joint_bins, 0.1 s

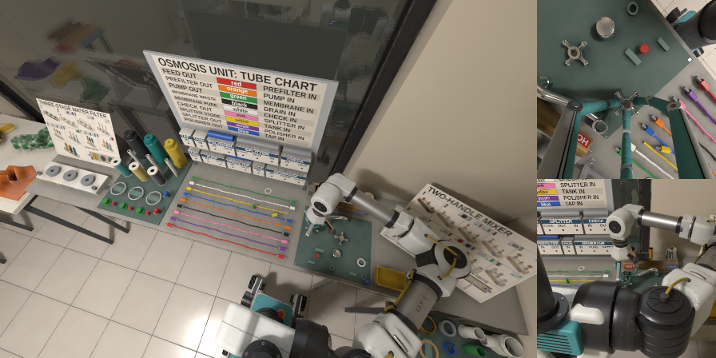R joints 90 34 -87 108 -93 92 144, 448 -44 42, 0 0 -100, -34 94 0, 16, tips 0 -17 199, 16 9 200, -7 4 199. Torso joints 307. Base. Camera 102 18 970, 47 19 -86, 36 -93 0

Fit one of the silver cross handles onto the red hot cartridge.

134 127 131 121 134 132 119 1 128 130 128 127 127 127 129 127 127 128 128 128 128
